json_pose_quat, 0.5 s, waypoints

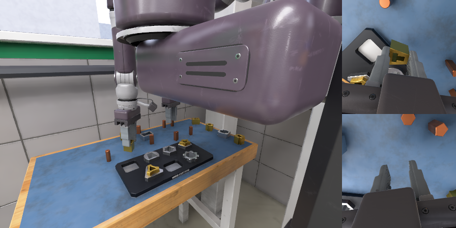R 484 -115 871, -2 0 -100, 33 -94 -1, 34. L 372 152 876, 1 5 -100, 63 -77 -3, 31. Base. Camera -139 320 1134, 79 -54 -29, -57 -82 -1
{"right": {"position": [0.484, -0.115, 0.871], "rotation": [0.003, -0.986, -0.167, 0.007], "gripper": 0.034}, "left": {"position": [0.372, 0.152, 0.876], "rotation": [0.021, -0.942, -0.336, -0.011], "gripper": 0.031}, "base": [0.000, 0.000, 0.000]}

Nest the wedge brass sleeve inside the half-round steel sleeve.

{"right": {"position": [0.550, -0.167, 0.866], "rotation": [0.001, -0.987, -0.163, 0.002]}, "left": {"position": [0.317, 0.107, 0.874], "rotation": [0.008, -0.755, -0.655, -0.013], "gripper": 0.000}}
